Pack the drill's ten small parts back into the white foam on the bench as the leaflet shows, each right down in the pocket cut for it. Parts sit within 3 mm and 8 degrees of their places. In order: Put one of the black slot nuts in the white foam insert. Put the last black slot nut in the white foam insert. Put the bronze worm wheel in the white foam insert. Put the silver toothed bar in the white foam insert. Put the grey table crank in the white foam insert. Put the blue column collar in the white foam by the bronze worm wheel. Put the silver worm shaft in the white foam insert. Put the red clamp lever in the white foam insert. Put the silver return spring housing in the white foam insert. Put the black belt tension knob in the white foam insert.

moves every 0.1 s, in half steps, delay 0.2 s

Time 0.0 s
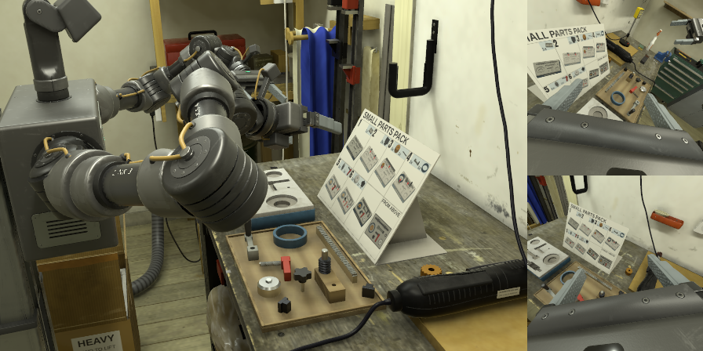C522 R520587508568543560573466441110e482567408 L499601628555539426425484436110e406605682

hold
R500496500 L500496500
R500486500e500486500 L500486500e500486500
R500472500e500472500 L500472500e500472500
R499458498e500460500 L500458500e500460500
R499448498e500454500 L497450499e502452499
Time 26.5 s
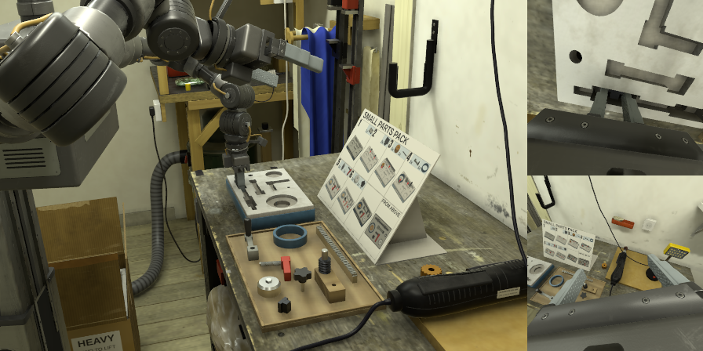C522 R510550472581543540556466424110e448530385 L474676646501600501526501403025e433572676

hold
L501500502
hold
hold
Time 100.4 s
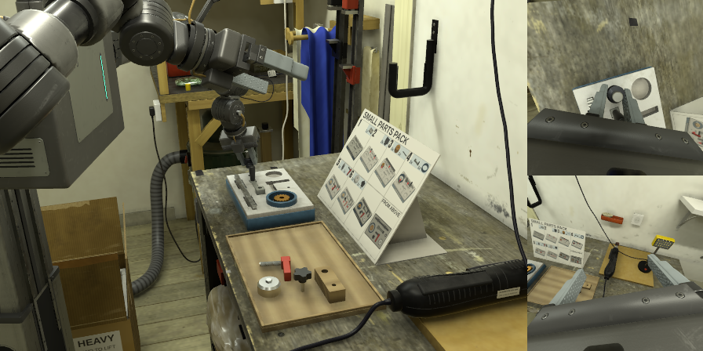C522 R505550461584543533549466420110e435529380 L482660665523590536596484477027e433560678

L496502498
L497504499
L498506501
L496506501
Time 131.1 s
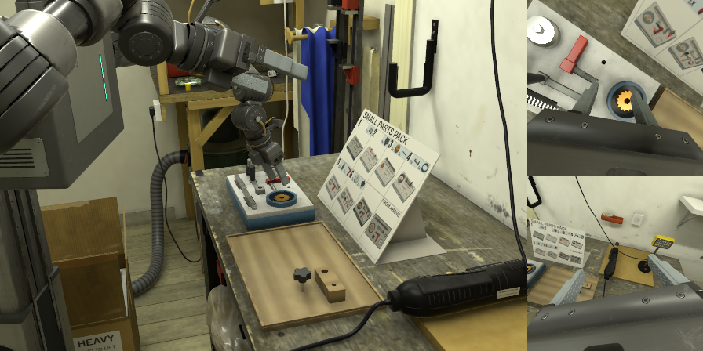C522 R505550461584543533549466420110e435529380 L504659621536593512553491416058e458563663

L510500378494524499500
L510498378494524499500e560506421
L510498378496522501500
L510498378497522499500
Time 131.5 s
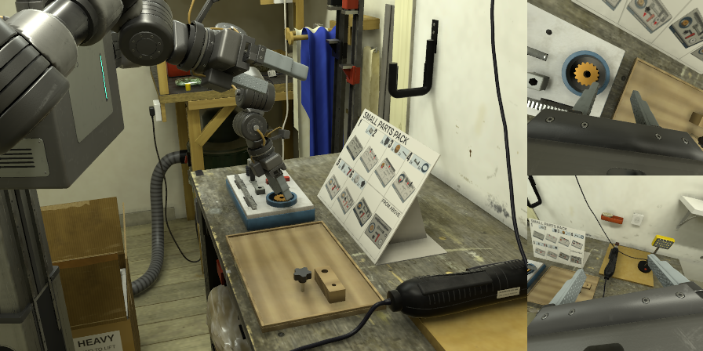C522 R505550461584543533549466420110e435529380 L507659596538593502538487408058e471566651

L509500376497522499500
L509500381499522498500
L510500378499522498500e541508400
L511500380502520499500e539502392
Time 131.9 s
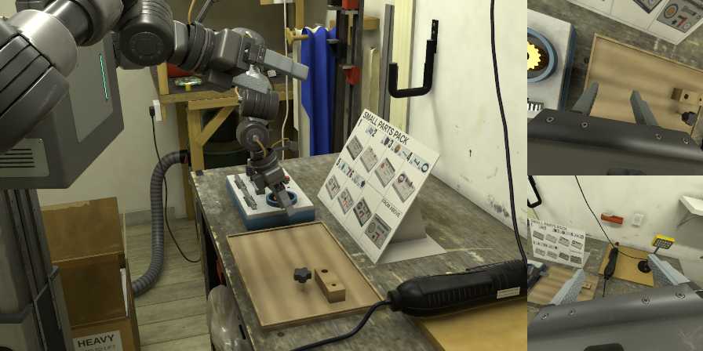C522 R505550461584543533548466420110e435529380 L509659571537593495523485404058e482567633

L511498380503520498500e532500387
L510498378505518497500
L509498381507518496500
L508498386511516495500
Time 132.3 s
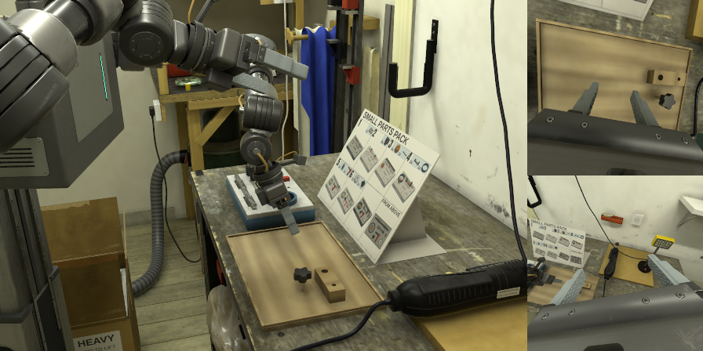C522 R505550461584543533549466420110e435529380 L511659544537592491507487401058e491568606

L507500392514514496500
L507502406512510497500
L505504422509508496500
L504508445509506496500
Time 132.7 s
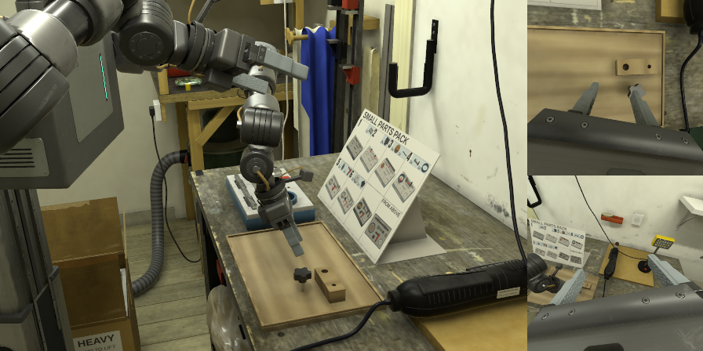C522 R505550461584543533548466420110e435529380 L513659524539592494498494400058e492569586

L502512463
L501510483503502498500
L501506494
hold
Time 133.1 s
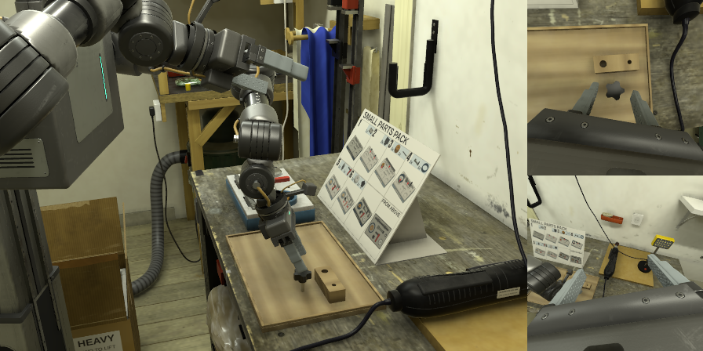C522 R505550460584543533549466420110e435529380 L514661513540591498494500400058e490571569

hold
hold
L501514502
L504528502
L504536502
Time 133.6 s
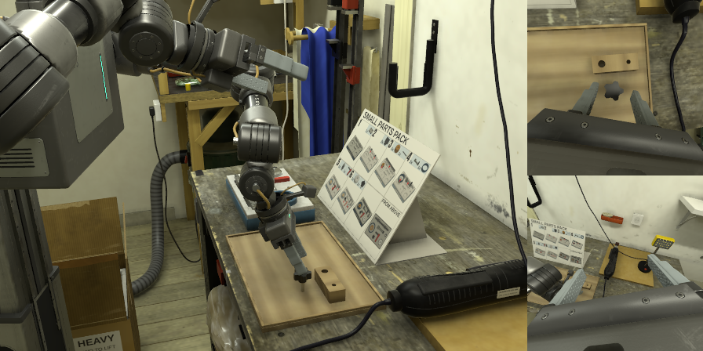C522 R505550461584543533549466420110e435529380 L514662513541591498494500400058e490571569

L501532502
L501524502
L500514500
L500506500
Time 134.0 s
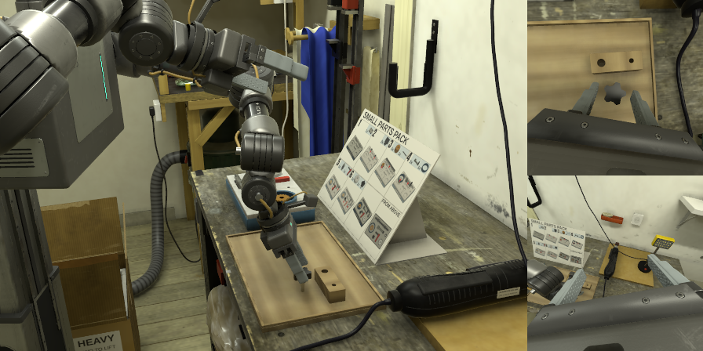C522 R505550461584543533549466420110e435529380 L514668513541591498494500400058e489575568

hold
hold
L498500501500500500460
L500500500500500500460
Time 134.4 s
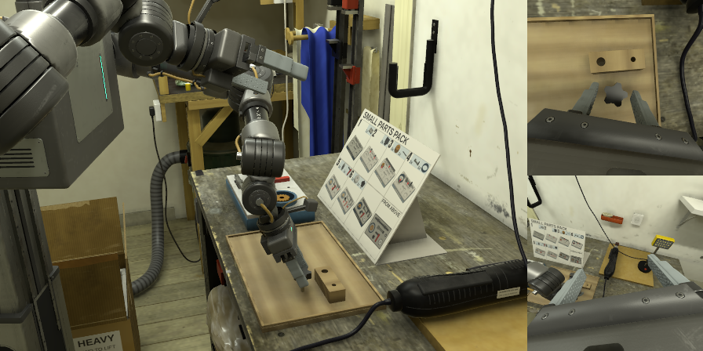C522 R505550461584543533549466420110e435529380 L514670513541591498494500400058e488576568

L500500500500500500460
L500500500500500500460
L498500501500500500461
hold
hold
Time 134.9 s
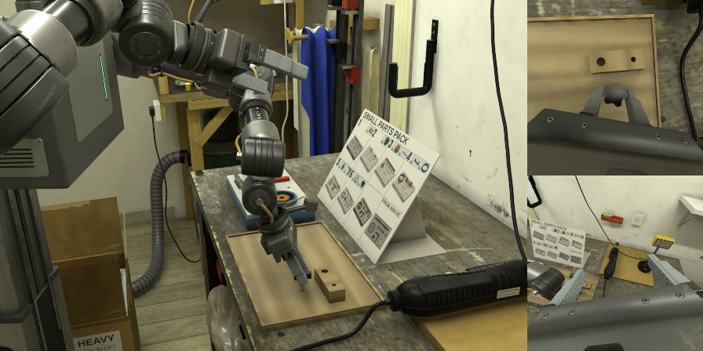C522 R505550461584543533549466420110e435529380 L514670513541591498494500400038e488577568

hold
L501480502e504482499
L500460507497500499500e511468512
L501432519496500501500e519448535
L499422534492502503500
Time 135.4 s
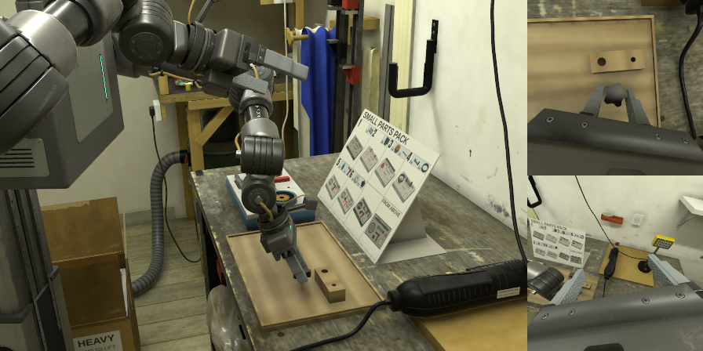C522 R505550461584543533549466420110e435530380 L514667513541591497494500400038e489576569

L499436556489502502500
L499464573488502503500
L497486593489502505500
L499494607491500504500
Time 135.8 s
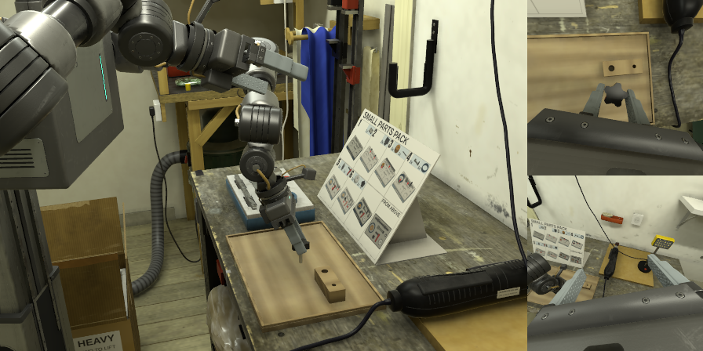C522 R505550460584543533549466420110e435530380 L514655521540591492493494400038e492566580

L499500616495498503500
L496502620499496503500
L497502618503494501500e478488607
L497500618504492499500e474482597
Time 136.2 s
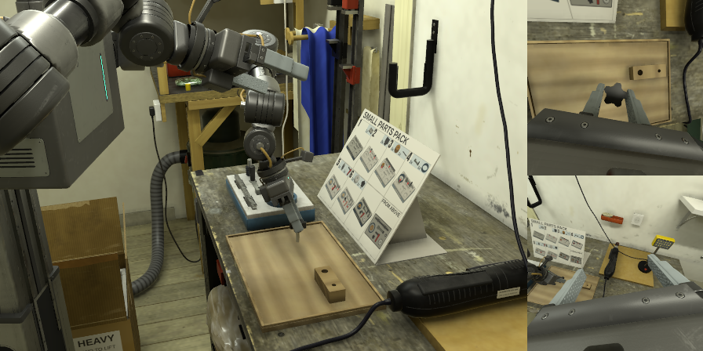C522 R505550461584543533549466420110e435530380 L514653543538592487494488401038e492565605

L498500619507492500500
L498500622508492502500
L498500619510492501500
L498500619509492499500
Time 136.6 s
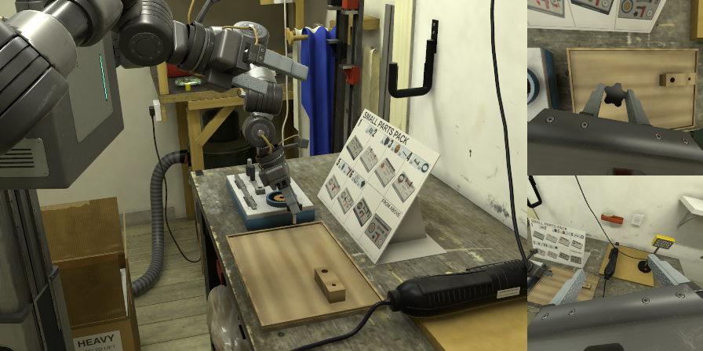C522 R505550461584543533549466420110e435530380 L513654570538592493499493400038e484562631

L496500620509492499500
L495500619507492500500e443490584
L496500620504492499500e434488585
L498500619502494499500e424492587
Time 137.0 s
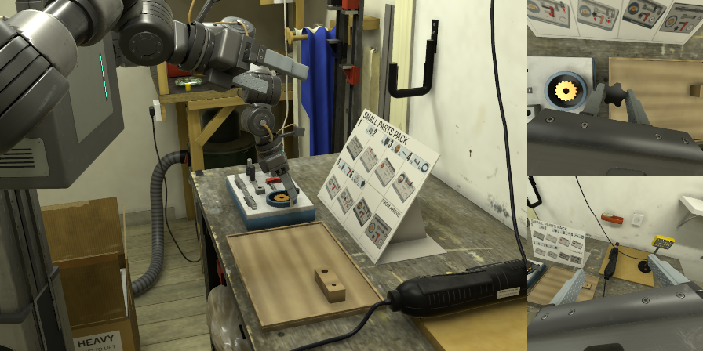C522 R505550461584543533549466420110e435530380 L512654592539592500504498400038e477561644

L498500619496496498500e408498588
L497500618492498498500e401494586
L496500609486502497500
L498500598483504497500
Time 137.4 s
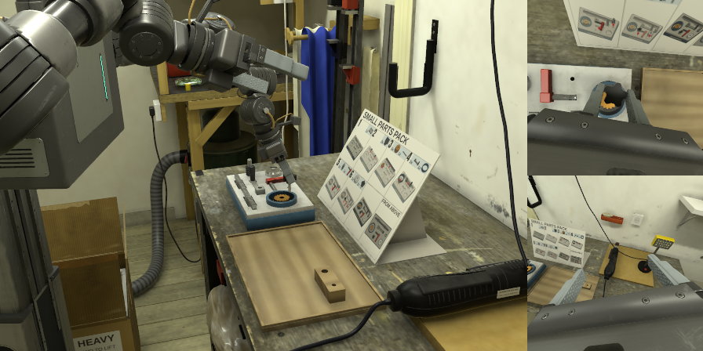C522 R505550461584543533549466420110e435530380 L512654619539592500508496400038e456559666

L498506576482504498500
L498514559483504497500
L501524538488504496500
L501530523493502497500
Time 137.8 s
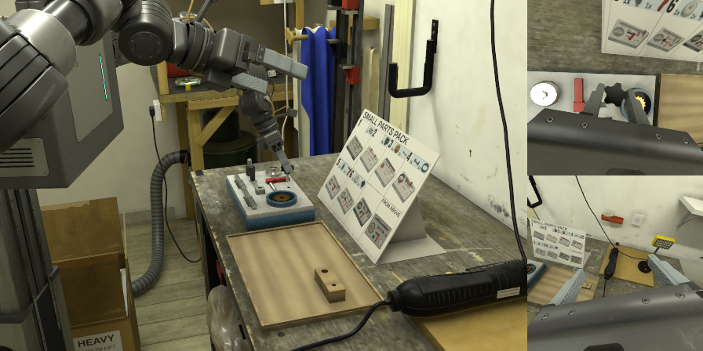C522 R505550461584543533549466420110e435530380 L511655634540591489506486401038e443559674

L501522509
L498512501498500501500
hold
L499502498500500500500
